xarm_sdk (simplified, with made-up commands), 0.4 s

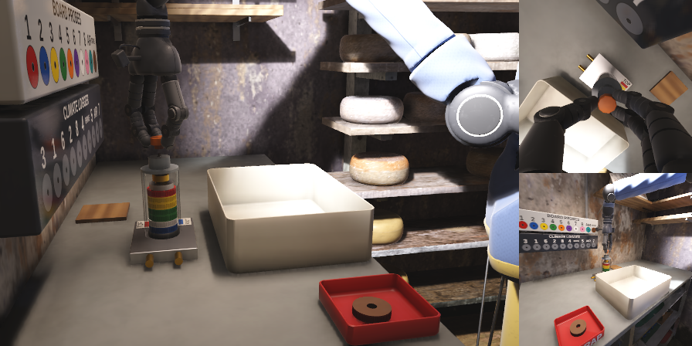R 527 -728 1077, 0 0 -100, -16 -99 0, 21, tips 0 -22 176, 15 21 178, -15 21 178. Base. Camera 1162 -108 1222, -82 -52 -24, -53 85 -1
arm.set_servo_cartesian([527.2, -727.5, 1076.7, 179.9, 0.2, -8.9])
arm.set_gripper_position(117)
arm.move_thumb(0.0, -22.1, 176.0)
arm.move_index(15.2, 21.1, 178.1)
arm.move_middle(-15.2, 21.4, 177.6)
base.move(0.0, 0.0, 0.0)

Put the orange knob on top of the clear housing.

arm.set_servo_cartesian([528.2, -728.1, 1068.3, 179.9, 0.2, -9.0])
arm.set_gripper_position(35)
arm.move_thumb(0.0, -11.1, 172.0)
arm.move_index(15.2, 12.2, 175.2)
arm.move_middle(-15.2, 12.5, 174.9)
base.move(0.1, 0.0, 0.0)
